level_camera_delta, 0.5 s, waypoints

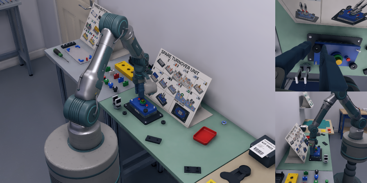R -10 1289 1758, 0 100 -1, 40 -1 -92, 30. Base. Camera 2218, -1 58 81, 100 2 0

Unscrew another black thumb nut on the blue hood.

R485493502500635499499 B500500500
